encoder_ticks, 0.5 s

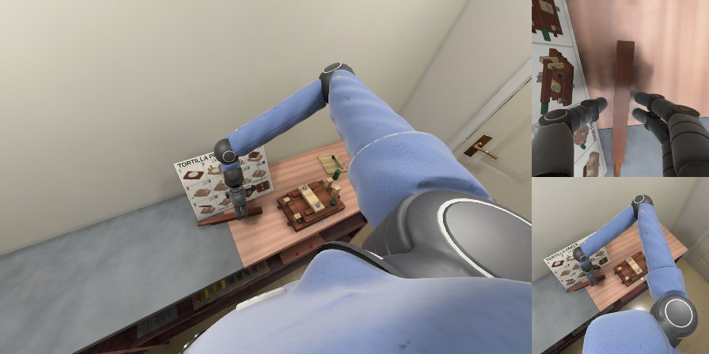R joints 88 37 -116 120 -68 -14 6, 579 -163 940, -1 -1 -100, -96 26 0, 42, tips 0 -33 177, 15 31 178, -15 32 178. Torso joints 891. Base. Head -30 49. Camera 126 -44 1703, 57 -33 -76, -50 -87 0
3053,2470,733,3417,1272,1887,2118,42,0,-33,177,15,31,178,-15,32,178,891,0,0,2048,1709,2602

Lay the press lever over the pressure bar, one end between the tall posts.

3037,2470,731,3408,1284,1873,2105,43,0,-33,177,15,32,178,-15,32,178,890,0,0,2048,1709,2602
